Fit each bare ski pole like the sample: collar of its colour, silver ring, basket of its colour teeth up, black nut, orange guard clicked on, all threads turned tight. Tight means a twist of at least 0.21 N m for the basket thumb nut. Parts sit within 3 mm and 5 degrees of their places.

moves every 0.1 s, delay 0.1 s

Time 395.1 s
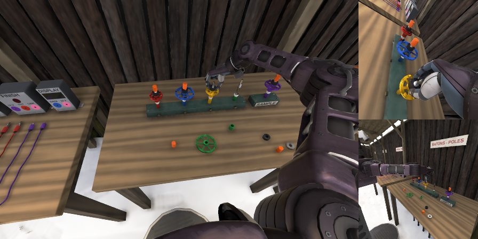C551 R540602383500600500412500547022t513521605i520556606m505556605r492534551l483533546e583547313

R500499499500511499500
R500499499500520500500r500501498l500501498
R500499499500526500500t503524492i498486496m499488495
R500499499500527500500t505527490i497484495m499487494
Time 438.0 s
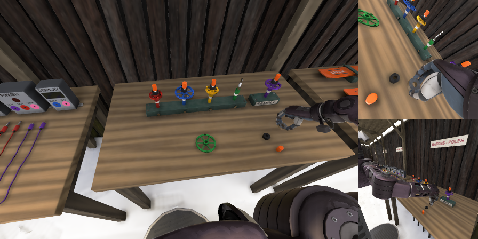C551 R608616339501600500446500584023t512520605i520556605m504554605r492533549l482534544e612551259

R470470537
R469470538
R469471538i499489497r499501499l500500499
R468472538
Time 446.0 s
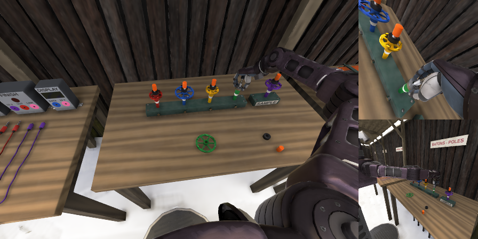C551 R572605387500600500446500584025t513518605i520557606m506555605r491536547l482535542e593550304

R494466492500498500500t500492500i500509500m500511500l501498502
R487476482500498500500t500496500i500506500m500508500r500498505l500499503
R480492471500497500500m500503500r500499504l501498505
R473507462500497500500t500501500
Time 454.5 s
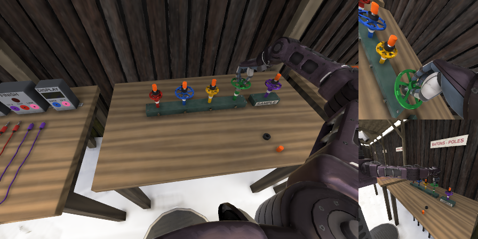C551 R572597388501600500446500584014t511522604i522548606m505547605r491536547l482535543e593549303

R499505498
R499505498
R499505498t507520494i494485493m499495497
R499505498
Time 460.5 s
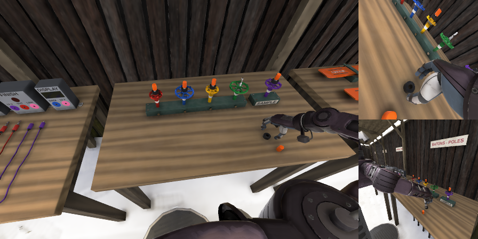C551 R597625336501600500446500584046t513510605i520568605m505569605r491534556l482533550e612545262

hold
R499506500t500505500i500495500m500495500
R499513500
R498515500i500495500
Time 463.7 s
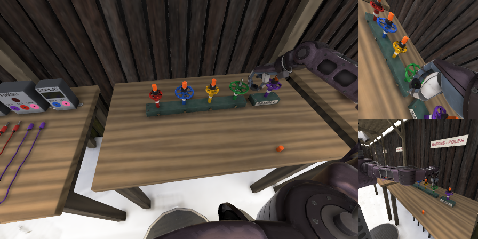C551 R578591374500600500446500584022t513521604i520555605m505556605r492535548l482535543e604548288

R482487531500500500500
R486494525
R491503516
R495508508e494498508
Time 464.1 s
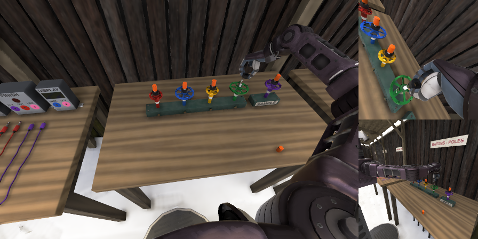C551 R572587386500600499446501584022t513521604i520555605m505556605r492535548l482535543e595548301

R497507502
R499502500
hold
hold
hold
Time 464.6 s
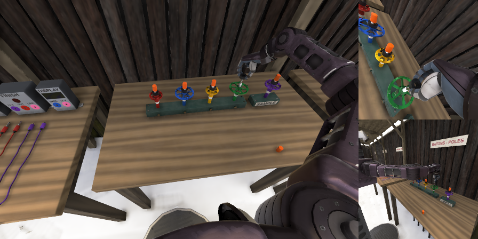C551 R572590388500600500446501584022t513521604i520555605m505556605r492535548l482535543e593548303

hold
hold
R499499498
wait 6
R499500498
R499502498
R500503498
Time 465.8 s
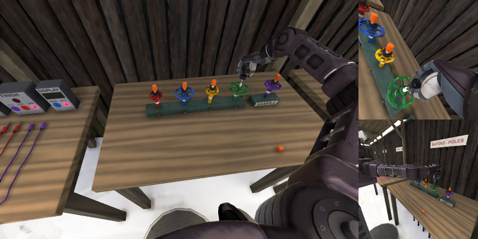C551 R572590387500600500446500584022t513521604i520555605m505556605r492535548l482535543e594548303

R500504498
R499505498
R499506499
R499506499
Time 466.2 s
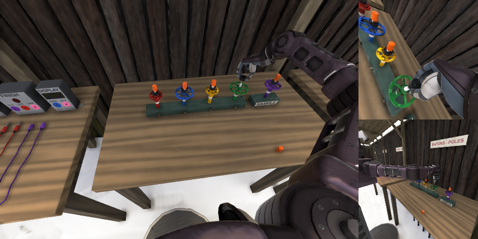C551 R572592387500600500446500584022t513521604i520555605m505556605r492535548l482535543e594549303

R499505499
R499505499
R499505499
R499505499
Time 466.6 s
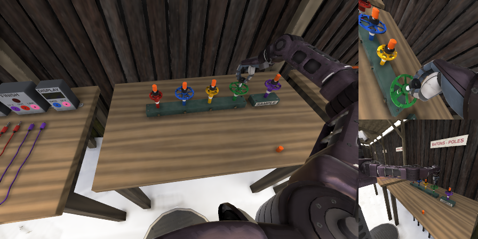C551 R572594387500600500446500584022t513521604i520555605m505556605r492535548l482535543e594549303

R499505499
R499505499
R499505499
R499505499
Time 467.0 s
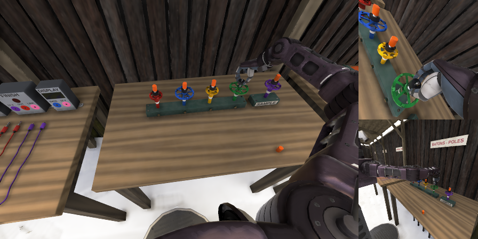C551 R572597387500600500446501584022t513521604i520555605m505556605r492535548l482535543e594550303

R499505499
R499505499
R499505499
R499505499
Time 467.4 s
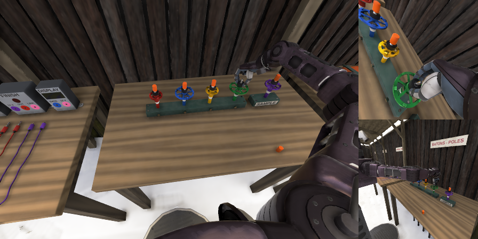C551 R572599387500600500446501584022t513521604i520555605m505556605r492535548l482535543e594551303

R499505499
hold
R499499499
hold
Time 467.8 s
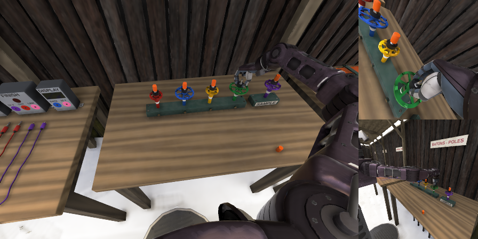C551 R572600387500600500447500584021t513521604i520555605m505555605r492535548l482535543e594552303

hold
R499500499t501518495i499492498r500501499
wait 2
Rt501512497i499495499m500494498
R498501500t500503500i500499500m500499500
R497501502t500498500i500502500m500501500
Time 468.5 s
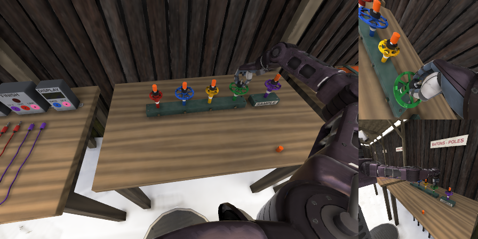C551 R572600387500600500446500584022t513521604i520555605m505556605r492536547l482535543e593551303

R496502504t500497500i500504500m500504500
R496502506t500495500i500508500m500507500r500499501l500500501
R495501507t500491499i500512500m500512500r500500503l501498502
R495501507t499493499m500509500r500499503l500499502
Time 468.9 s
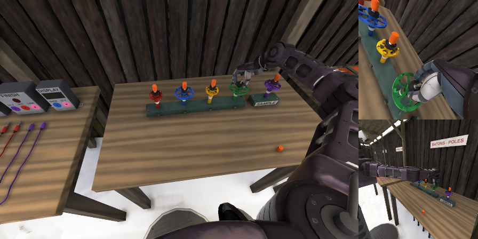C551 R571601389500600499447501585035t514513605i520560605m505560605r492535547l482535543e592552305

R494501506t499496499r500499506l500499504
R492501503r500500504
R489501500t499503500r500500503
R487500502t499506500r500500502l500500501
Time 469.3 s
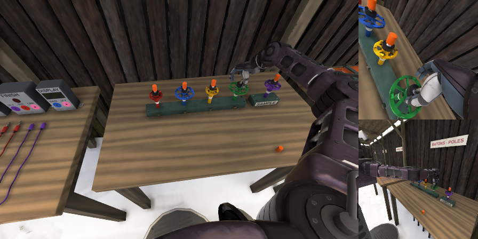C551 R569601391501600499447501585052t513503604i520568605m505568605r492534552l482534547e590552307

R487500506t500508500r500499502l501499502
R489499510t500511500r500499502l501499502
R493499513t498513500l500500501
R500500514t495515499l500500501
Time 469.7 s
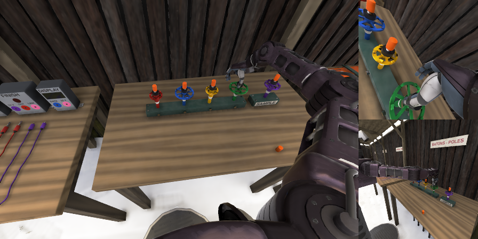C551 R565601393500600499447501585053t517502604i520568605m505568605r492534555l482533549e588553309

R506500512t493513499
R511500507t491508499
R513500502t492502500
R513500497t494497500
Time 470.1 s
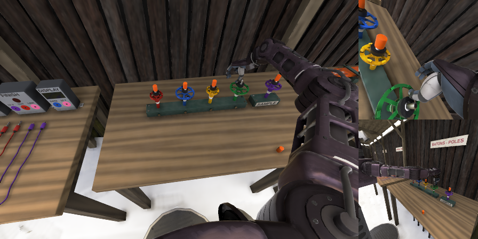C551 R566601397500600499447501585037t515519603i520568605m505568605r492534555l482533550e584553312

R511500493t496494501
R507499489t499493501
R503499487t501491501
R498499486t503490501
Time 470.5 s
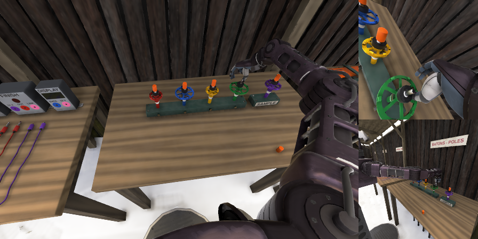C551 R571602394500600500446501584037t506518603i520568605m505568605r492534555l482533550e585553310

R494499487t506490501
R489499490t509492501
R485499494t511496501
R485499499t512501501
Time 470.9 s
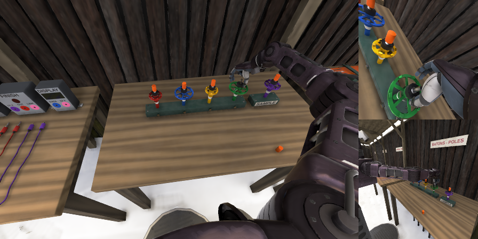C551 R569602391501600500446501584050t505506604i520568605m505568605r492534555l482533550e589553307

R486499504t511506501
R489499509t507509501
R494499512t503512500
R500499513t499512500
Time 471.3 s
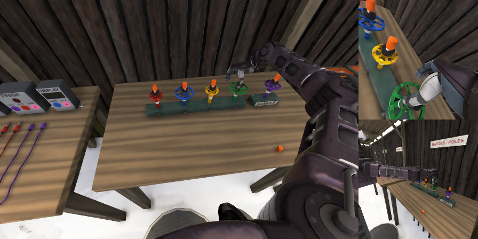C551 R565602393501600499446501584054t520502604i520568605m505568605r492534555l482533550e588553309

R504499511t496512500
R509499508t494508500
R513500503t492504500
R513500498t490500500
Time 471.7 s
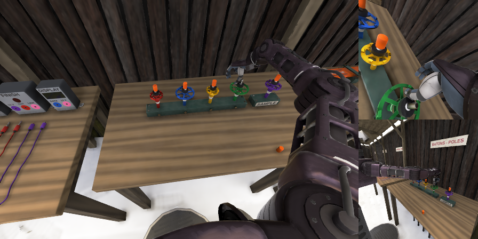C551 R567602397500600499447501585038t522517604i520568605m505568605r492534555l482533550e584554312

R512500493t489495500
R510500489t490491500
R506500486t493486501
R500500485t497484501
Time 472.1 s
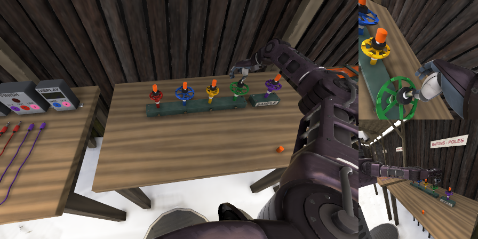C551 R571602395500600500447500585033t508522603i520568605m505568605r492534555l482533550e585554310

R494500486t502484501e511496491
R489499489t506488500
R486499494t509493501
R486499500t510498501
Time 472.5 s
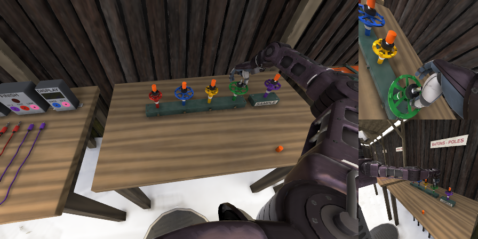C551 R569602391501600500446501584050t503505603i520568605m505568605r492534555l482533550e589552307

R486499504t510503501
R489499509t509507501
R493499512t505511500
R499499513t501513500
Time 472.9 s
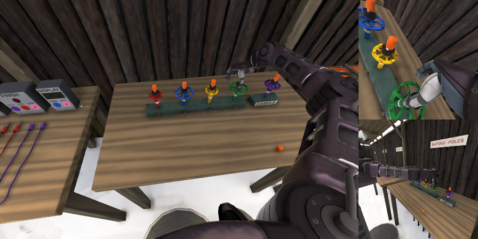C551 R565602393500600499446501584057t518499604i520568605m505568605r492534555l482533550e588553309

R504500512t496514500
R509500509t494512500
R513501504t492507500
R514501498t490502500
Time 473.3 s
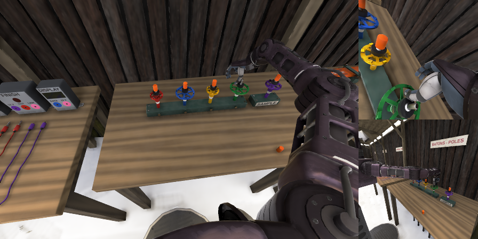C551 R567602397500600500447501585040t521516604i520568605m505568605r492534555l482533550e584553312

R512500494t489497500
R508500493t489492501
Rt492489501
Rt496487501
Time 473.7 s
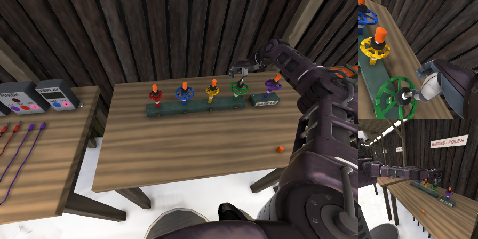C551 R570602396500600500447501585035t509520603i520568605m505568605r492534555l482533550e584553311

Rt500488501
R499499498t502491500
Rt504494500
R499499498t505496500
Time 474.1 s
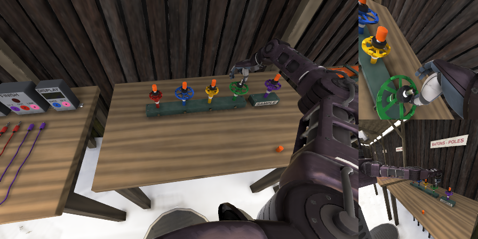C551 R571602396500600500446501584048t507508604i520568605m505568605r492534555l482533550e585553311

R500499495t506498500
R500499493t506500501
R500499492t507500501
R499499492t508500501
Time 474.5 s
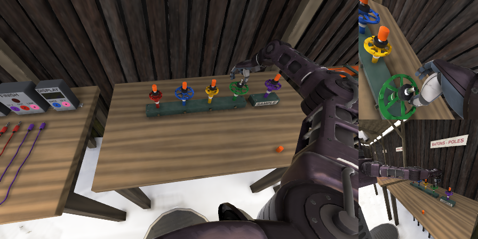C551 R571602394501600500446501584048t508507604i520568605m505568605r492534555l482533550e586553310

R497499492t509501500
R495499493t509502500
R494499493t509503500
R492499494t509505500
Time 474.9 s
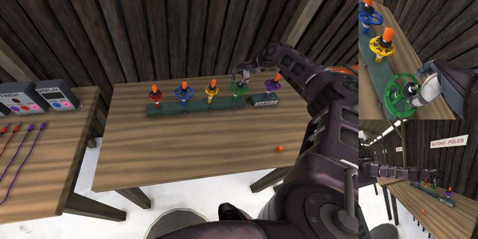C551 R571602392501600500446501584050t510505604i520568605m505568605r492534555l482533550e588553308

R491498496t508507500
R491498498t506509500
R492499499t504510500
R492499500t502511500
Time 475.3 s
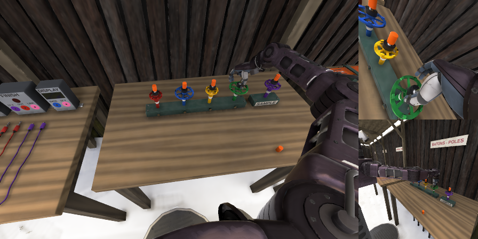C551 R568602391501600500446501584051t517504604i520568605m505568605r492534555l482533550e590553307

R493499501t500511500
R493499503t498511500
R493499504t496510500
R494499505t495509500
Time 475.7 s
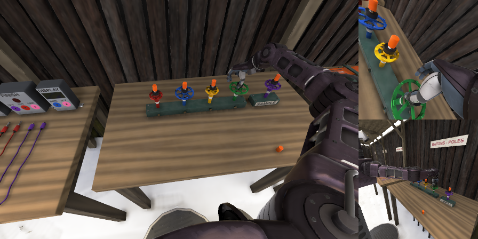C551 R566602391500600499446501584045t519510605i520568605m505568605r492534555l482533550e589553307

R496499505t493506499
R498499506t493504499
R499499506t493502499
R500499506t493500500
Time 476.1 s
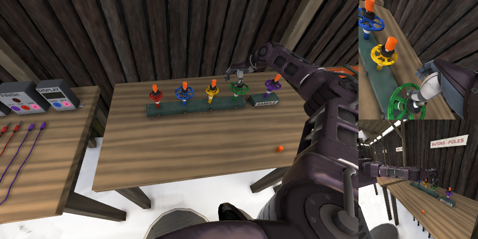C551 R565602393500600499446501584039t517516604i520568605m505568605r492534555l482533550e588553309

R501499506t493498500
R504499506t492496500
R505499505t493494500
R504499503t495492500
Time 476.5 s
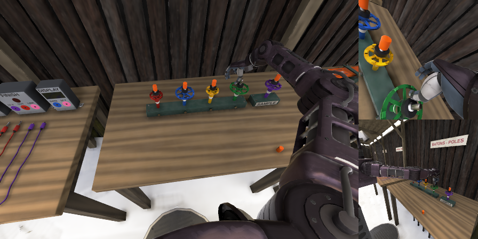C551 R565602396500600500447501585038t511518604i520568605m505568605r492534555l482533550e585554311

R505499501t496491500
R506500500t497491500
R508500500t497490500
R508500499t499488500
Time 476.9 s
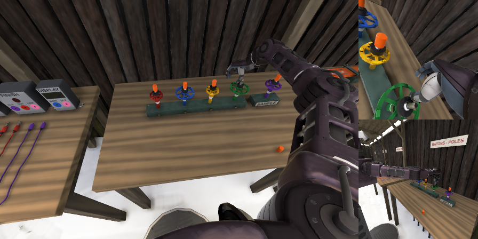C551 R567602397500600500447501585040t509516604i520568605m505568605r492534555l482533550e584554312

R506499497t501489500
R505499495t502489500
R506500493t503488500
R507500492t503487500
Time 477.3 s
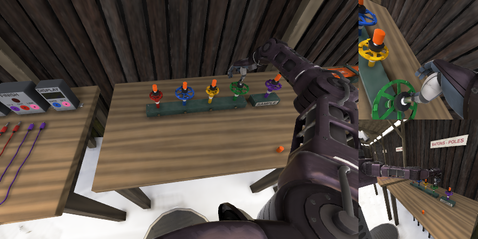C551 R569602397500600500446500584041t509515604i520568605m505568605r492534555l482533550e584554312

R507500491t504485499
R499498498500500500500t504482499
Rt505479500
Rt505479500
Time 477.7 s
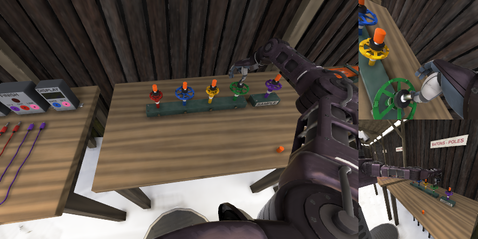C551 R570601396500600500446500584038t510517603i520568605m505568605r492534555l482533550e584554311

Rt506481500
Rt507481499
Rt508481499
R501499496t505491500i500497500m500498500
R502499500t503496500
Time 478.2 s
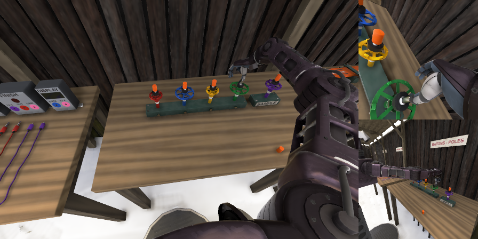C551 R569601397500600500446500584043t510512604i520568605m505568605r492534555l482533550e583554311

R505498502t503497500i500498500
R511498497t501501500
R514498490t500503500i500498500m500498500
R512499483t500511499i499495499m500495499r500500498l500500498
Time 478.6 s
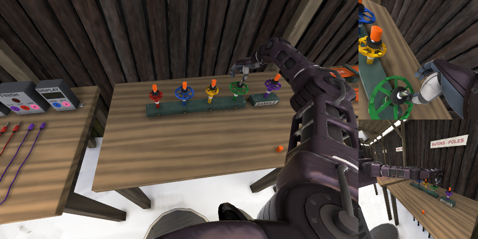C551 R571601398500600500446500584043t513510604i520566605m505566605r492534555l482533550e582554314

R506499478t500501500i499500500m501500500r499500500l501500500
R498499475i500502500m500501500
R493499477m500503501r500500501l500500501
R493499486
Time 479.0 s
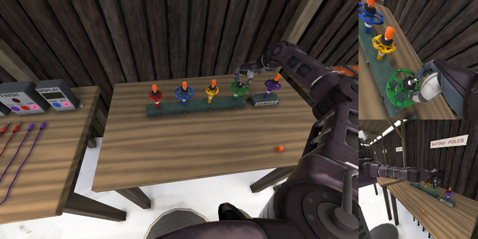C551 R574601389500600500446500584038t513514604i520565605m505565605r491534555l482533550e591553305

hold
hold
hold
hold
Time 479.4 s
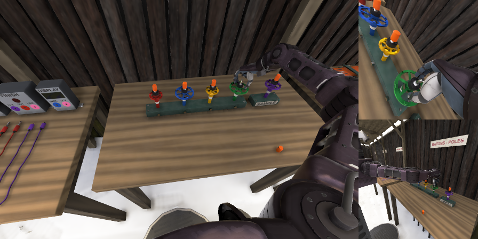C551 R573601387500600500446500584040t513513604i520566605m505566605r492534555l482533550e594553302

R498500499t500503500i500498500m500497500
Rt500506500i500495500m500495500
R498500499m500495500
Rt500505500i500495500m500495500
Rt500504500i500496500m500495500
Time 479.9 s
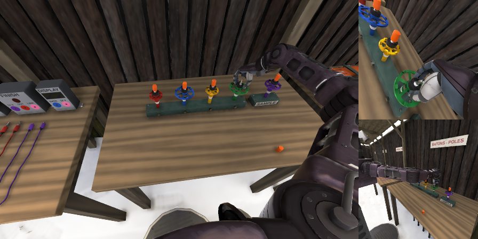C551 R572601387500600500446500584032t513517604i520562605m505562605r492534555l482533550e593553303

Rt500504500i500496500m500495500
Rt500504500i500496500m500495500
Rt500499500i500496500m500494500
Rt500505499i500498500m500497499
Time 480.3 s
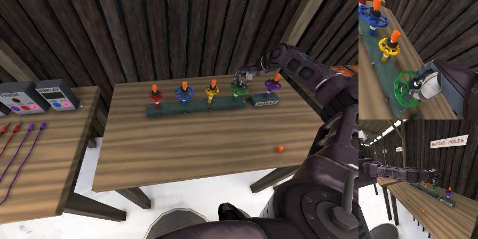C551 R572601387500600500446500584024t513520605i520557605m505556606r492534555l482533550e593553303

Rt501517495i499493498m500492496r500500498l500500498
Rt503528490i498489496m500488494l501500498
Rt503529489i498487496m499487494r500500497
Rt503529489i498486496m499486494l501501498
Rr500500498
Rt504528489i498485495r500500498l500500498
Rr500500498l500500498
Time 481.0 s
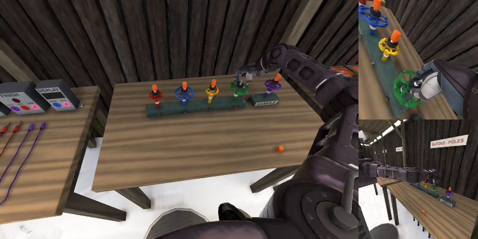C551 R572601387500600500446500584021t512523604i520557605m505555605r492534552l482534547e593553303

hold
Rr500500498l500500498
hold
R499499499500506500500
R499499499500517500500r500501498l500501499
R499499499500526500500
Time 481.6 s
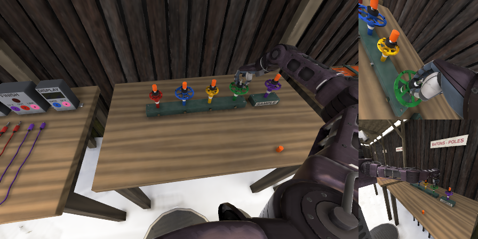C551 R572601387500600500451500587020t511523604i520556605m505555605r492533549l482533544e594553302

R499499499500530500500
R499499499501524500500t508528489i498487496r499501499l500501499
R500499500501512500500
R500499500500504500500t512528489m500485494
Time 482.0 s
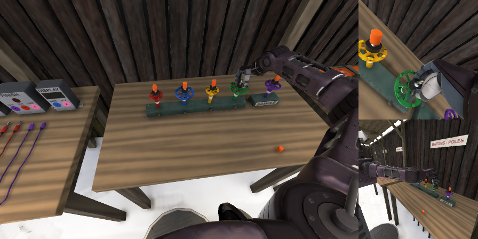C551 R572601387500600500484500599020t507523604i520555605m505556605r492535547l482535543e596552300

hold
hold
R499499499500505500500t512529488m498485493r500501500
R499499499500509500500
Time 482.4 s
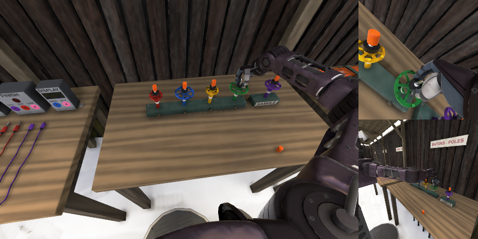C551 R572601387500600500485500599020t508523604i521555605m507556605r491535547l482535543e596552300

R499499499500511500500t513529488i497487495
R499499499500511500500
R499499499500508500500
Rt514529487
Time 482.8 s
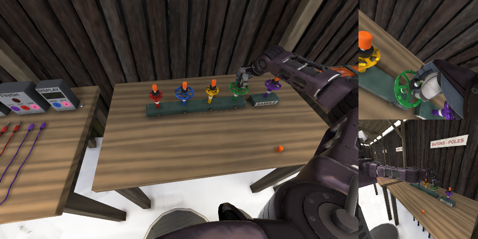C551 R572601387500600500499500600020t508523604i520555605m505555605r491536547l482535543e596552300

hold
hold
Rt508515496i498493498m500492497
R499497500t499500500i500499500m500499500
R499490499t500498500i500502500m500502500
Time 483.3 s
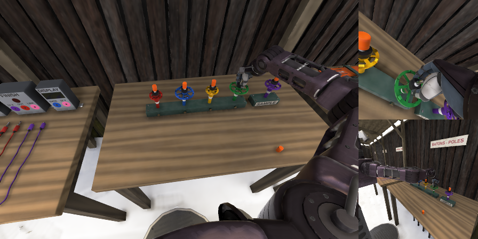C551 R572601387500600500500500600020t508523604i520555605m505556605r491536547l482535543e596552300

R500481499500500500500t500496500i500504500m500504500
R500470496t502491500i500510500m500510500r500500501l500500501
R502466493t503492500i500507500m500508500r500499504l501498502e505489495
R507475484500499499500t504495500i500505500r500499503l500498504e511490487
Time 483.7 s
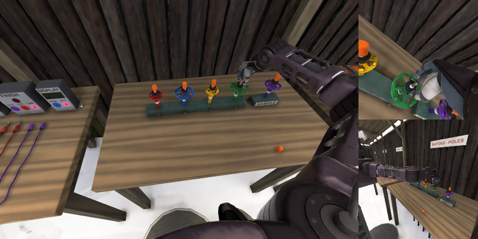C551 R572595387500600500500500600029t508518604i520560605m505560605r491536547l482535543e596550300

R511489475r500499505l500499503
R517503465r500500503l500500502
R520513458r500500503l501500504
R521519454500499501500
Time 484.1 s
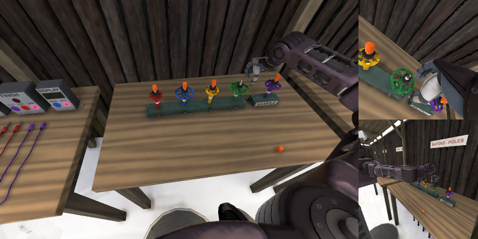C551 R577589377501600500500500600039t512513604i520564605m505565605r491535552l481533546e602548291

R521521454r500500502l501499502
R521522455l500500501
R521523455e513495457
R521524455499499500500r500499501e510496456
